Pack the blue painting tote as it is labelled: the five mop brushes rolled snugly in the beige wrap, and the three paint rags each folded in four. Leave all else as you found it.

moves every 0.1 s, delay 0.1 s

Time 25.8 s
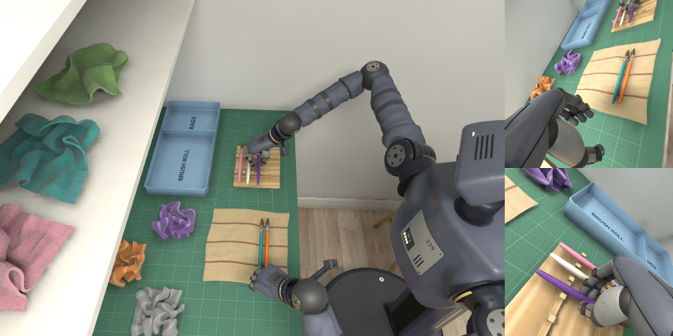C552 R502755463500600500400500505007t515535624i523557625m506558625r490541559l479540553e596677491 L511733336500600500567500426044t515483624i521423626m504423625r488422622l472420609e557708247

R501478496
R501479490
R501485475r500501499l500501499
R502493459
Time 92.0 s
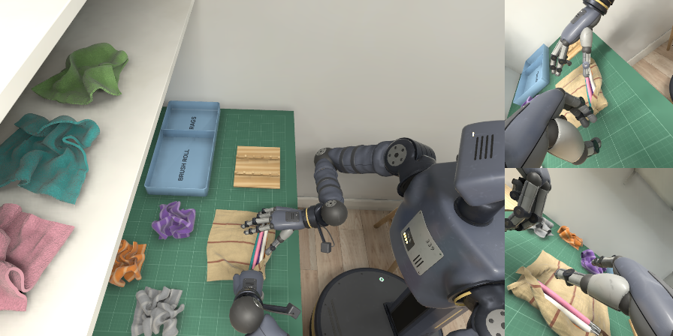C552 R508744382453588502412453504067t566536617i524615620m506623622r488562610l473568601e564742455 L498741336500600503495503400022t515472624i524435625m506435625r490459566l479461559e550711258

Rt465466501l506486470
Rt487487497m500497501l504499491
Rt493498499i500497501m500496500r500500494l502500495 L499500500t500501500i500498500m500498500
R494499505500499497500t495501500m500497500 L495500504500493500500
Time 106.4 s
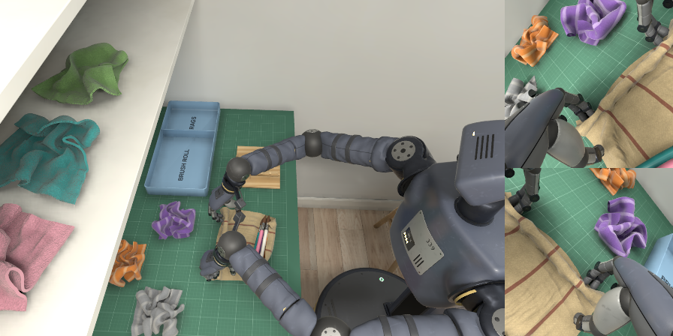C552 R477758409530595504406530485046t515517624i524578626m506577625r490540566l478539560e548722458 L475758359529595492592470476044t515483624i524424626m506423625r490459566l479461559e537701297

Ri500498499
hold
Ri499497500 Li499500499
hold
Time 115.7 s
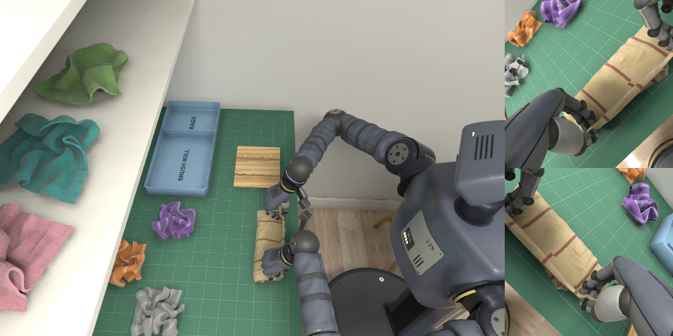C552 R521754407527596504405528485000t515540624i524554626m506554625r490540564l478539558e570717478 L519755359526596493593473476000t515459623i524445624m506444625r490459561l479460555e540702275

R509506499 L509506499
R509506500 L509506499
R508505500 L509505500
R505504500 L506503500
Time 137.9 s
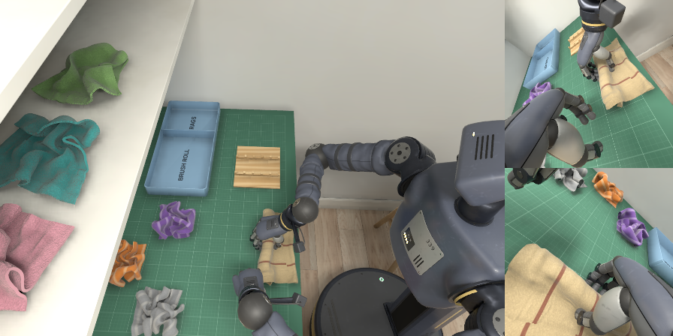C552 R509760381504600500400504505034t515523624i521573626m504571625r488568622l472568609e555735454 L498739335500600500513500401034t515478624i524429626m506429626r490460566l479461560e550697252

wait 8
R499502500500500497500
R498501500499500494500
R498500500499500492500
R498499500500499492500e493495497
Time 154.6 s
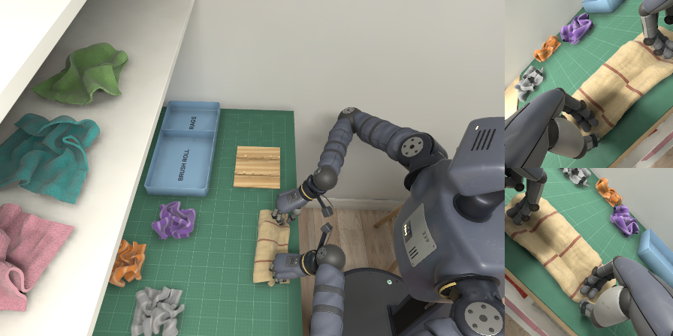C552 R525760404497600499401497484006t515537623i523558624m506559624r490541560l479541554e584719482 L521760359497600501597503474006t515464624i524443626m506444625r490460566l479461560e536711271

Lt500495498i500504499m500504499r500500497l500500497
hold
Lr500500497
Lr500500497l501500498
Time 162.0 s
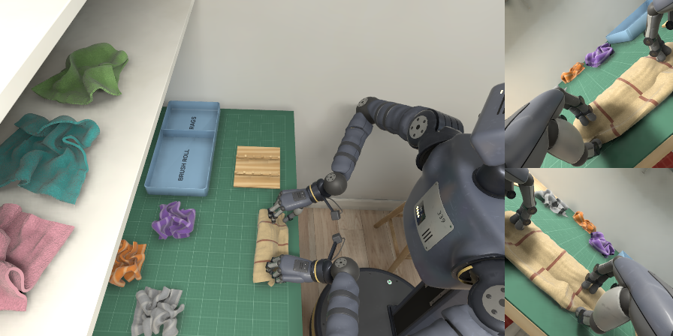C552 R520758405463593494409463485027t515526624i523568625m506569625r490540566l479539559e598706481 L517758359464593509590537477027t515474624i524432625m506431625r490459566l479461559e542702271

R502501500500500495500r500500497 L501500500499500496500r500500497l501500497
R501501500500500495500r500500497l501501497 L501501500499500495500r500500497l501499498
R501501500501500495500e493496501 L501501500499500495500l501499498
R501501500501500495500i500499500m500499500r500501498 L501501499498500496500r500500497l500499498
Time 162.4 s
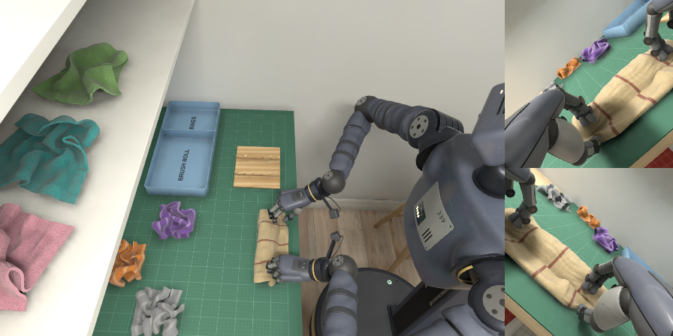C552 R520758405470595495406469485021t515530623i523566624m506567624r490540562l479540556e597705482 L517758359470595508592531476022t515471623i524434624m506434624r490459562l479460556e541701271

R501501500501500496500t500501500r500501498l500501498 L501501499498501496500t500499500r500499498
R502501500501500496500 L501500500499500495500i500501500m500501500l500500499
R502502500501500495500i500498500r500501499 L501500500499500495500r499499499
R501503500501500495500t500501500m500499500 L501501500499500496500
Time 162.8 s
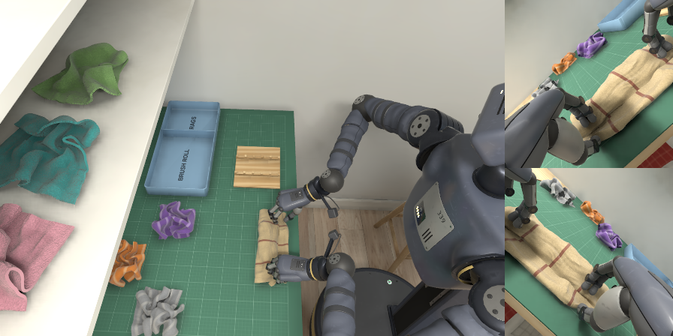C552 R521758405475597496404475484020t515531623i523566625m506566624r490541559l479541554e594704482 L518759358477597506594524476020t516470623i524435624m506434624r491459560l479460554e541700271

Lt500499500
L500501500500500499500
Rt500501500i500500501m500499500 L500500500t499500502i500502501m500503501r500501507l500501506
hold
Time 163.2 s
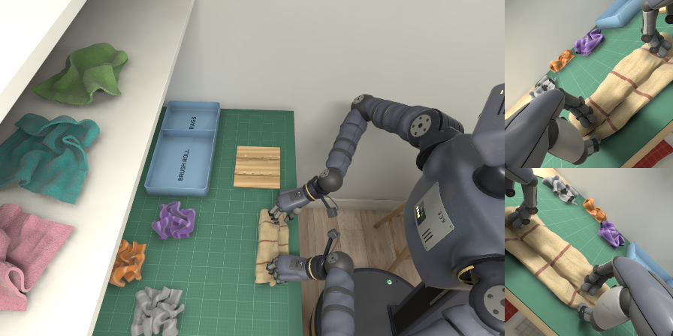C552 R521758404478598496404478484018t516531623i523563624m506565624r491541559l479541553e593704482 L519759358480598505595521475019t516469623i524435624m506435624r490459560l479460554e540700271

Lt499499501i500503501m500504501
Rt500501500i500499500m500499500 Lt500496500i500505500m500505500
Rt500502500 Lt500495500i500505500m500505500
Rm500499500 Lt500495500i500506500m500506500
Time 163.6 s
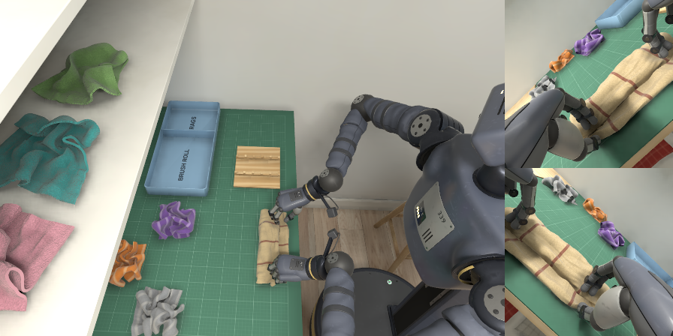C552 R521758404478598496404478484016t516532623i523562624m506564624r491541559l479541553e593704482 L519759358480598505595521475013t515468624i524439626m506440626r490459566l478461560e540699271

Rm500499500 Lt500496500
Rm500499500 Lt500496499i500503499m500503499r500500499l501500499
Lt500494498i499503499m500503498r500500497l501500497
Rt500501500i500500501 Li500503499m500503498
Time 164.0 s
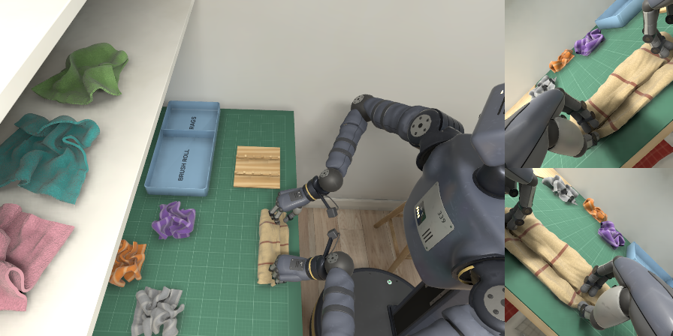C552 R522758404478598496404478484013t516534623i523561624m506563624r491541559l479541553e593704482 L519759358480598505595521475003t515462624i524445625m506445625r490459566l479461559e540699271

Lr500500497
Rm500499501 Lr500500497l500500498
R500504502t500501500m500498500 Lm500501500l500500498
Ri500501500 Lr500500497l500500498
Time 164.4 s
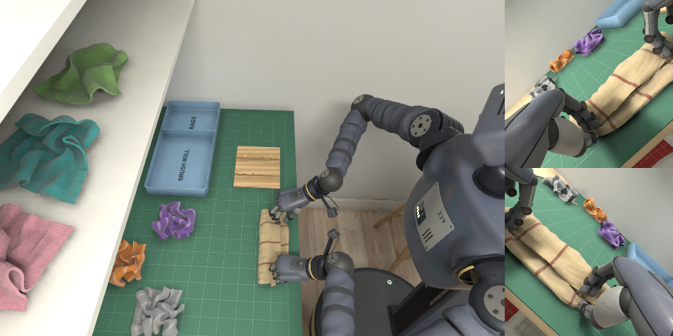C552 R522758404478598496404478484011t516535623i523559624m506562624r491541559l479541553e593704482 L519759358480598505595521475000t515460623i524446625m506446624r490460562l479461556e540699271

Rt500502500i500501500 Lr500499498l500499498
Rm500499500 Lr500499498
hold
Ri500500501 Lr500499499
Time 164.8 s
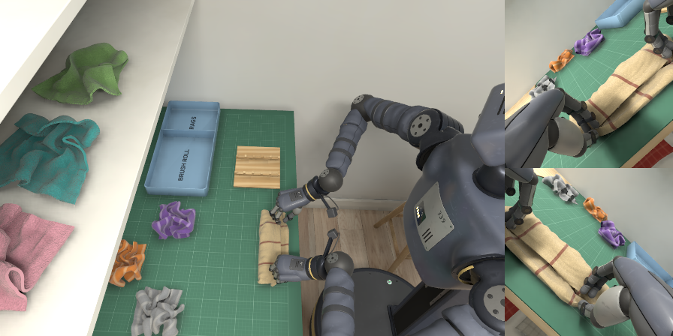C552 R522758405479598496404478484008t516536623i523559624m506560624r491541559l479541553e593704482 L519759358480598505595521475000t515460623i524446625m506446624r490459560l478460554e540699271

hold
R499501501m500499501 L500499500i499500500r500499500
R500499501t499501499 L500498500t500501500i500499500m500499500r500500502l500500502
R500497501i501500500 L500497500t500504501i500496501m500496501l500500503e498496500
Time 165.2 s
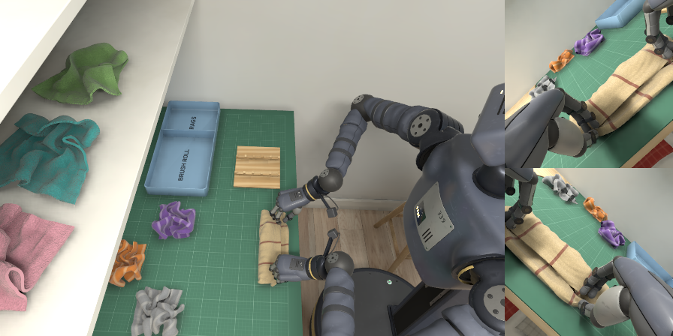C552 R522758405479598496404478484007t516536623i523558625m506560624r491541559l479541553e593704482 L519759358480598505595521475000t515460623i523446625m506446624r490458559l478460554e540699271

R500495500t499501500 L501496499r500503504l500500503e497494500
R500494499t500500501i501500500l500500501 L501496500t500506501i500495500m500495501r500502504e498497500
R501495499t500497501i500502500m500501500r500500502 L501496500t500502501i500499500m500498500r500501505l500500502
R501495499t500492501i500507501m500506500r499500504l500500503 L501496500t500504500i500497500m500496500r500500502
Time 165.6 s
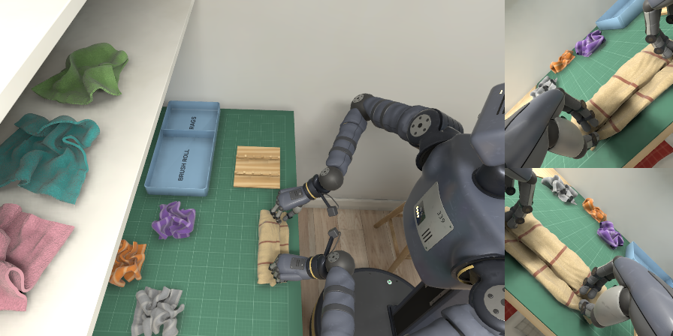C552 R522756405479598497404479484006t515537623i524558625m506559625r490541559l479541554e593703482 L519757358480598505595521475008t515465624i524442625m506442625r490460564l478460557e540698271

R501495500t500493501i500505501m500504501r500499503l500500503 L501495499t500501500i500499500m500499500r500499502
R500494500500500498500t500492501i500507501m500507501r500500502l500500503 L501494500500500499500t500505500i500495500m500495500l501501501
R500492499501500496500t500498500i500502500m500502500r500500502 L500492501499500497500t500501500i500499500m500499500l501501501
R500490498501500495500t500495500i500505500m500505500r500500502 L500490502499500495500t500506500i500494500m500494500
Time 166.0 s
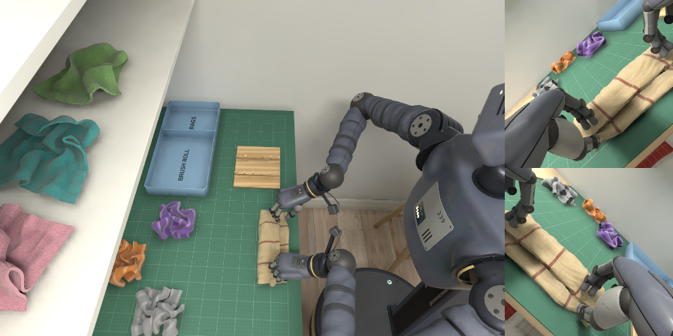C552 R522754405481598497403480484021t515529624i524565626m506565626r490541563l478541557e592702482 L519755358481598505595520475014t515468624i524439625m506438625r490460566l478460559e539697270

R500490498501500495500t500499500i500501500m500500499l500499501 L501489502499500495500t500501500i500498500m500499500
R500490499501500495500t500495500i500504500m500504500r500500502 L501489502498500495500t500507500i500494500m500494500
R501490499501500495500t500499500i500501500m500501500 L501489502498500495500t500502500i500498500m500499500
R501490499501500495500t500496500i500504500m500504500r500500501l501499501 L500489501499500495500t500507500i500494500m500493500
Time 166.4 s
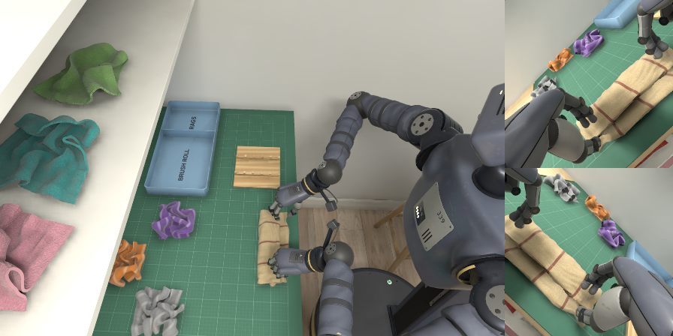C552 R522750404488599498402488484027t515526624i524568625m506568625r490541565l478540558e589701482 L520750359489599503596512475023t515472624i524434625m506434625r490460566l479461559e538694271

R500490498501500495500m500503500 L500489501499500495500e495488502
R500492498500500496500 L500492501499500496500i500496500m500496500e496490502
L500496501
hold
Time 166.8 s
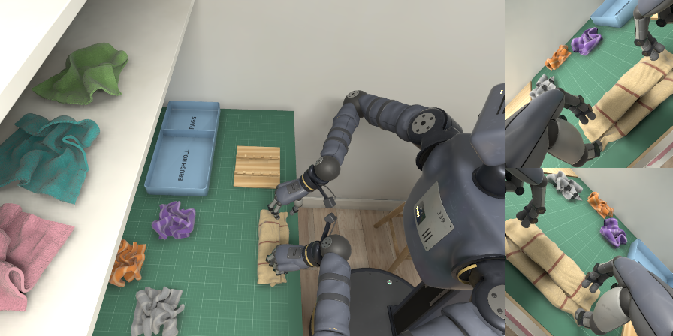C552 R523746403494600499402494484033t515523624i524571626m506571625r490540566l479539559e586699481 L520746359495600501597505475033t515477624i524429625m507429625r490460566l479461559e536690272

hold
R500501500t500499500 L501501501501500500500
R502505498495501503500 L503505505505500502500
R505510497490501505500 L506510509510499504500m500499500
R506512497487501506500 L508512510513499505500
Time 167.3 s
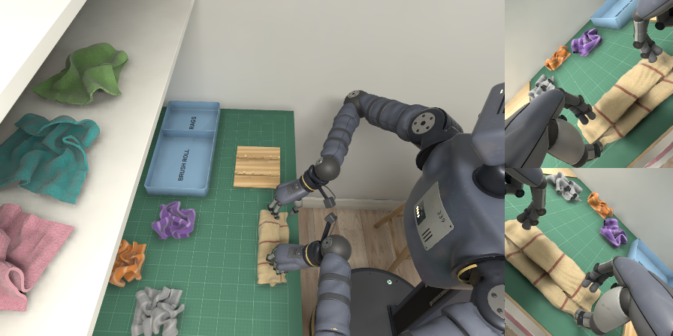C552 R523747403493600496402492484034t515522624i524571626m506572625r490540566l479539559e587700482 L521747360494600504597507475034t515478624i524429625m507429625r490460566l479461559e536691272

R505512497488501506500 L507512509513499505500
R504512497493500504500 L504512506508499504500
R502512498 L502512503
R501513499 L500512502
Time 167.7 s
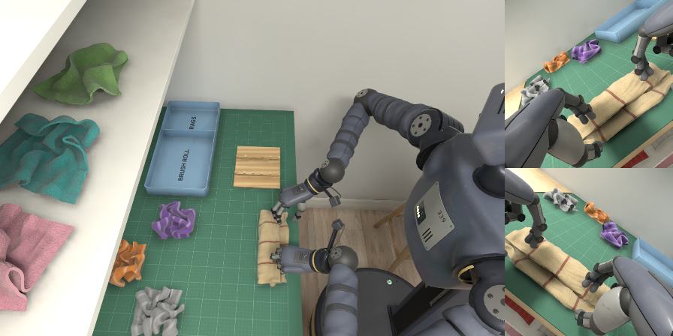C552 R525752401485597481402482487034t515522624i524571626m506572625r490540566l479539559e595700484 L523752365487597520596517479034t515478624i524429625m507428625r490460566l479461559e541700270

R500512500e499503499 L500512501e500503501
R500509500 L500509500
R500506500 L500506500
R500505500 L500505500
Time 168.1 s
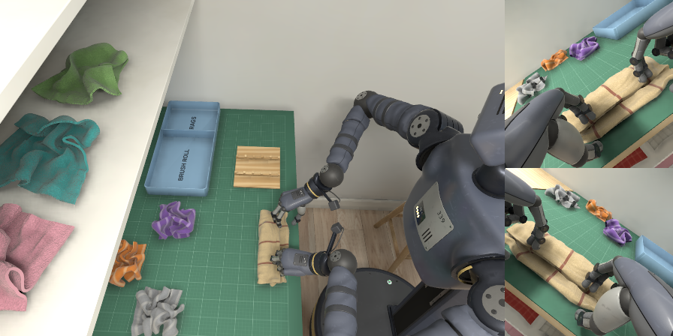C552 R525757401485597481402482487034t515522624i524571626m506572625r490540566l479539559e595702483 L523757365487597521596518479034t515478624i524429625m507428625r490460566l479461559e542702270

R500504500 L500504500
hold
R500502500m500501501
Rm500502501
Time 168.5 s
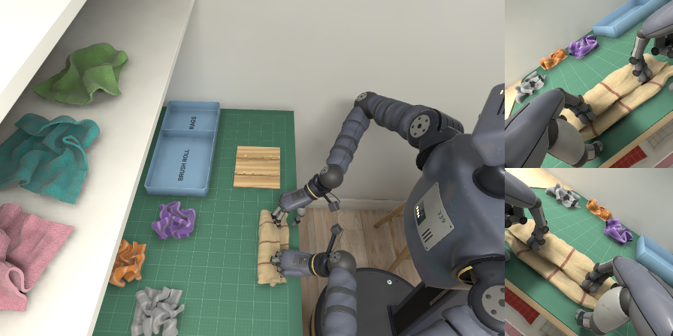C552 R525758401485597481403482487034t515522624i524571626m506571625r490540566l479539559e596702483 L523759365487597520596518479034t515478624i524429625m507428625r490460566l479461559e542703271

hold
Ri500499500m500502501 Lt500498500i500502500m500503500
R500502500499501501500t501505499i500497499m500499500r500500499l500500499 L499500500500500501500t501496500m500502500r500500499
R499502500499500504500t500503500i500496500m500498501r499500500l500500501 L498500500501500502500t500497500i500503500m500503500
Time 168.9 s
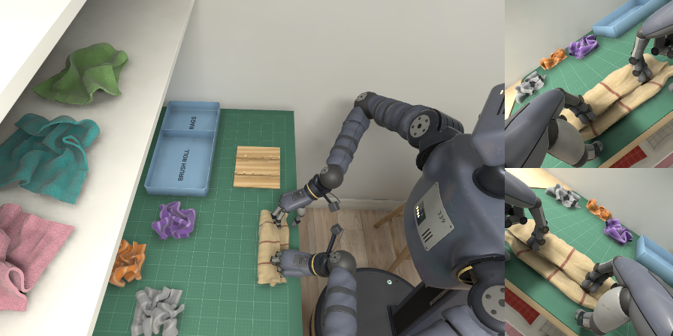C552 R525758401484597481403482487034t515522624i524571626m506571625r490540566l479539559e596702483 L523759365487597521596518479034t515477624i524429625m507428625r490460566l479461559e542703271

R498501500500500505500i500499500m500500501l500500501 L499501500501500503500t500498500i500501500
R498501500500500504500t500503500i500498500m500499500r500500498l500500499 L499501500501500503500t500496499i500503499m500503499r500500498l500500498
R498501500499500503500t500503500i500496500m500496500r501500500l501500500 L498500501501500503500t500499500i500502500m500502500r500500501l500500501
R498501500499500503500t500504500i500495500l501500500 L497500501501500504500t500497500i500502500r500500499l500500499
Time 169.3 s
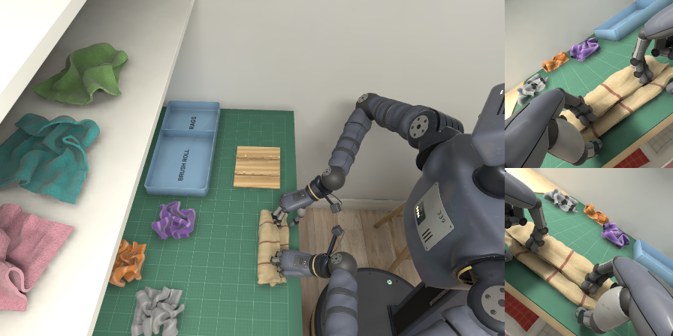C552 R524758401479596480404476487028t515525624i524568625m506568625r490540566l479539560e598704483 L523759365483596522595522479027t515474624i524432625m507431625r490460565l479461559e543704270

R498500500i500496500m500497501r500500501l500500501 Lt500497500i500502500m500501500r500500498l500500498
R497500500500500501500t500503500i500495500m500497501 L499500500500500502500t500499500i500502500m500503500r500500501l500500501
R497500500t500503500m500497501 L498500500500500502500t500497500i500504500m500505500
R498500500t500503500 L497500500500500502500t500497500r500500502
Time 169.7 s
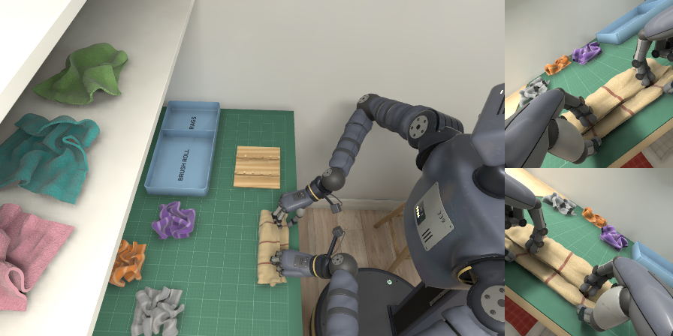C552 R523758400476595479405473488019t515529624i524563625m506563625r490540566l479539560e598704483 L522759366479595523594526479022t515471624i524434625m506433625r490460564l479461557e543704270

R498500500t499500500m500501500 Li500504500m500505500
Rt500504499i499497499m500498499r500500499l500500499 Lt500501500i500499500m499500500
Rt500505499r500500497l501500497 Lt500497499i500502499m500502499r500500499l500500499
Lt500495499i500502499m500502499r500500497l501500497
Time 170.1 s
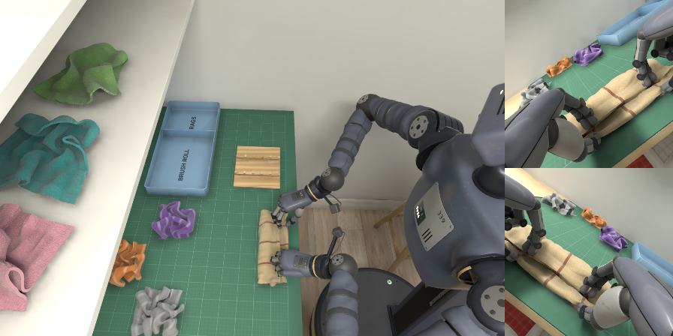C552 R523758400475595479405472488014t515531624i524560625m506560624r490540566l478539559e598704483 L521759366477595523594528479015t515468624i524438625m506439625r490460566l479461560e543705271

Rr500500497 Lt500495499
Ri500499500r500500497l500500498 Lr500500497
Rm500499500l500500498 Lr500500497l500500498
Ri500499500r500501498l500501498 Ll500500498
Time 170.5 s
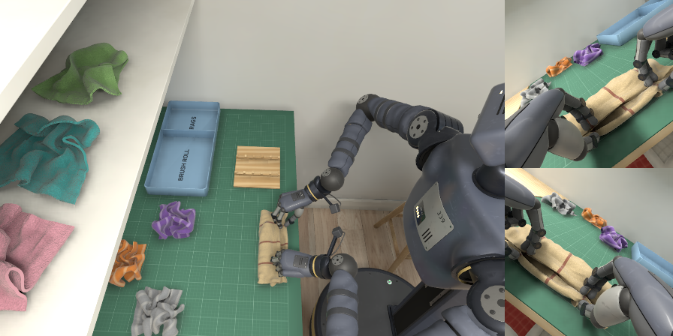C552 R523758401475595479405473488007t515536623i523558624m506559624r490540562l479539556e598704483 L521759366477595523594527479009t515464623i524440624m506441624r490460563l479461557e543705271

Rt500501500i500499500r500501498 Lr500500497l500500498
R499500500500500499500l500501499 L499500501500500498500i500501500r500499498l500499498
R499500500500500497500i500499500l500501499 L498499501500500497500
R498500499501500497500t500501500m500499501 L498499500499500497500m500501500
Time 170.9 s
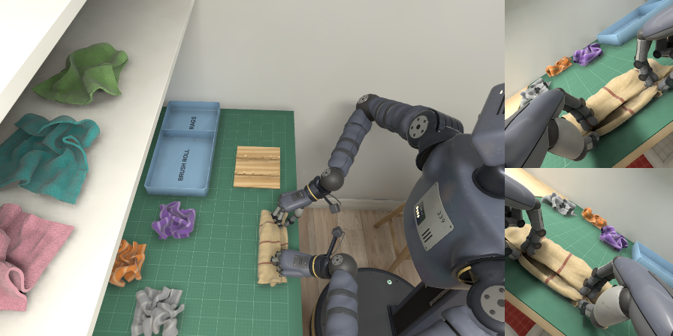C552 R522758401476595479405473488006t515536623i523556624m506558624r490541560l479540554e598704483 L521759366478595523594526479008t515464623i524440624m506441624r491460560l479460555e543704271

R498499499501500497500i500499500 L498500500499500497500r499499499
R498499500500500497500t500502500 L498500501500500497500
R499500500500500497500i500499500m500499500 L498499501500500498500t500499500
Ri500498500
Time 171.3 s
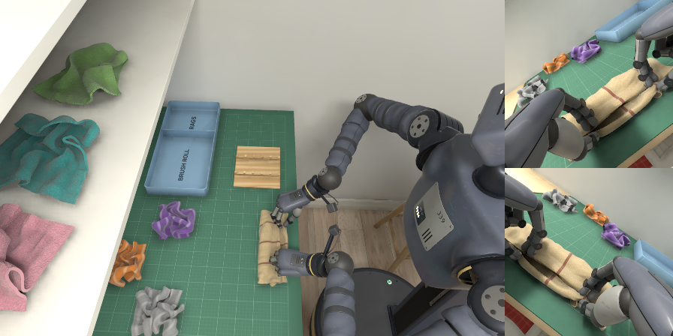C552 R522758400480596480403478488003t515537623i523556625m506556624r490541559l478541554e596704482 L520759366483596522595522479007t515464623i524441624m506441624r490459559l479460554e542703271

Rt500502500m500499500
Li500501500
Rt500502499i500498500m500499500
Rt500502499m500499500 Lm500501500
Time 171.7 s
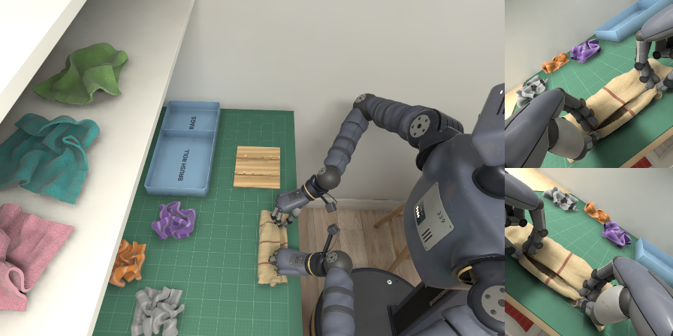C552 R522758400482596480403479487001t515539623i523554625m506555624r490541559l478541554e595704482 L520758366483596522595521479007t515463623i524441624m506442624r490459559l478459554e542703271

hold
Lt500499500
hold
hold
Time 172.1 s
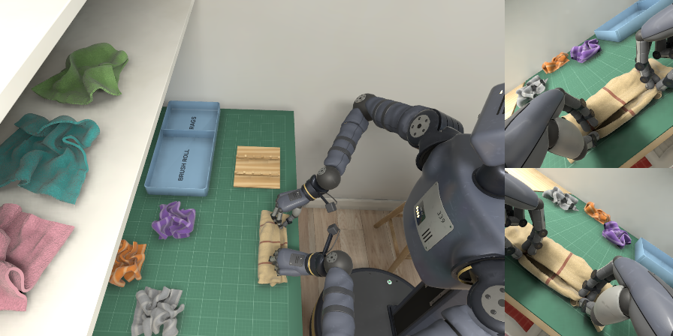C552 R522758400482596480403479487000t515540623i523553625m506554624r490541559l478541554e595704482 L520758366483596522595521479006t515463623i524442624m506442624r490459559l478459554e542703271

Li500501500
hold
Lm500501500
hold
Lt500499500
hold
R500500500500500499500 L500500500500500499500
R500500500500500498500 L501500499499500497500
R500500500501500497500 L500499499499500497500i500501500
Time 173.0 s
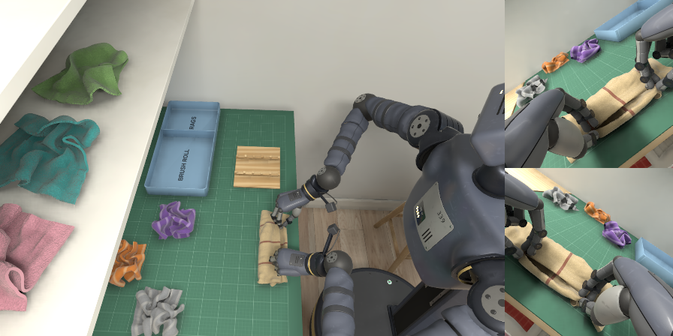C552 R522758400482596480403480487000t515540623i523553625m506554624r490541559l478541554e595704482 L520758366484596522596521479003t516461623i524443624m506443624r490459559l478459554e542703271

R500499500501500497500 L500499500499500497500e496494501
R500499500500500497500 L501499500499500497500m500501500
R500499500500500497500 L501499500499500497500
Rm500499500 Lt500499500
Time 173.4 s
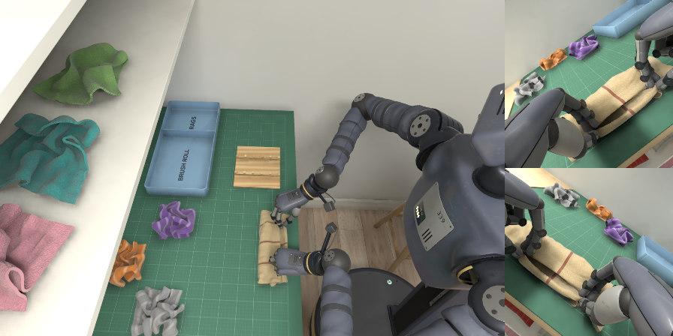C552 R522758400486597481402484487000t515540623i523553625m506554624r490541559l478541554e593703482 L520758366488597520596516479003t516461623i524444624m506444624r490459559l478459554e541701271

R500500499500500499500 L500500500500500499500
hold
hold
Li500501500
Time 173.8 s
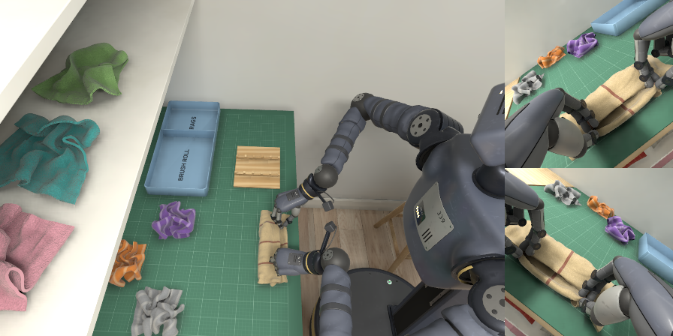C552 R522758400488597481402486487000t515540623i523553625m506554624r490541559l478541554e593703482 L521758366490598520597514479001t516460623i524444624m506444624r490459559l478459554e541701271

hold
Rt500502500 Lm500501500
Lt500499500
hold
Ri500498500m500499500
hold
Rt500501500
Rr500500501l500499501 Li500501500
Rt500500501
R500499500r500500502l500499502 L500499500
R500498500r500500502l501500502 L500498500m500501500
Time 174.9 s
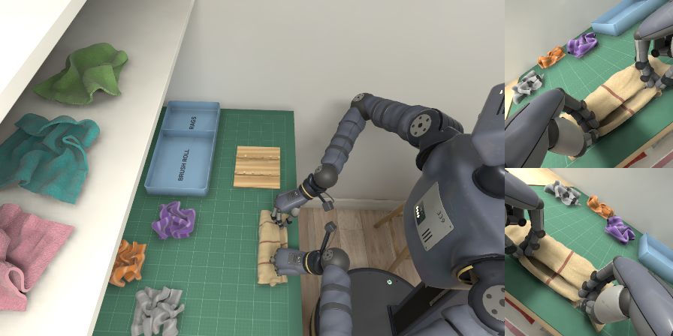C552 R522758400488597481402486487000t515539624i523552625m506553624r490541560l478540555e593703482 L521758366490598520597514479000t516460623i524445624m506445624r490459559l478459554e541701271

R500497500m500500501r500500503l501500502 L500498500t500499500
Rm500499501l501500502 L500498500
R500498500 L500497500
R500498500i500499500r500499501 L500497500t499504501i500497501m500498501r500501507l500501506
